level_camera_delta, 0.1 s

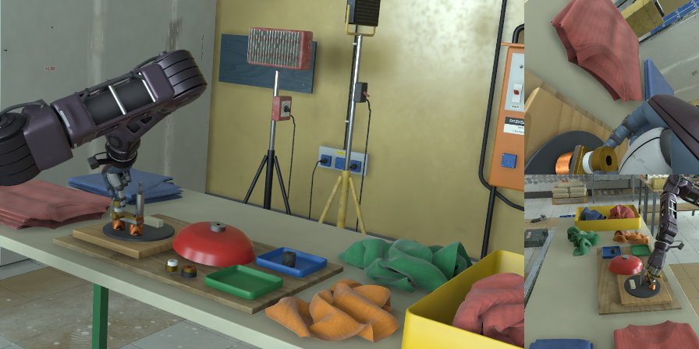R -295 400 1536, 22 97 14, -55 0 83, 10, tips 11 23 104, 14 55 105, 6 37 56, -8 34 50, -18 33 45. Base. Camera 505, 2 20 98, 100 -7 0

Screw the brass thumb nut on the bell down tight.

R501499500500531499490t502514496i502485495m500500499r500500499l500501499 B500500500
